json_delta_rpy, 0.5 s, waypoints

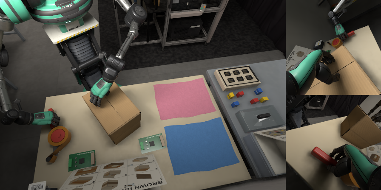R 323 -376 836, 0 -1 -100, 22 98 -1, 16, tips 18 28 124, 30 59 125, 4 58 125, -12 58 122, -27 57 109. L 457 -87 1007, -1 0 -100, -2 100 0, 45, tips 16 -18 124, 21 -77 125, 4 -80 125, -12 -83 121, -27 -85 110. Base. Camera 906 -169 1711, -41 31 -86, 60 80 0

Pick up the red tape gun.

{"right": {"position": {"x": 1.1, "y": 2.8, "z": 38.1}, "rotation": {"roll": 0.6, "pitch": -0.2, "yaw": 0.0}, "grip": 0.01, "thumb": {"thumb_x": 0.7, "thumb_y": 40.8, "thumb_z": -19.5}, "index": {"index_x": -10.8, "index_y": -22.4, "index_z": -10.5}, "middle": {"middle_x": 0.6, "middle_y": -9.4, "middle_z": -4.2}, "ring": {"ring_x": 0.4, "ring_y": -5.0, "ring_z": -2.0}, "little": {"little_x": 1.2, "little_y": -2.7, "little_z": -1.0}}, "left": {"position": {"x": 0.7, "y": 2.9, "z": -9.8}, "rotation": {"roll": 0.6, "pitch": 0.1, "yaw": 0.1}, "grip": 0.57, "thumb": {"thumb_x": -0.2, "thumb_y": 6.0, "thumb_z": 0.7}, "index": {"index_x": -0.1, "index_y": -4.2, "index_z": 0.3}, "middle": {"middle_x": -0.1, "middle_y": -2.2, "middle_z": 0.7}, "ring": {"ring_x": 0.0, "ring_y": 0.2, "ring_z": 0.0}, "little": {"little_x": -0.1, "little_y": 0.0, "little_z": 0.0}}, "base": {"forward": -0.1, "left": 0.0, "turn_left": 0.0}}
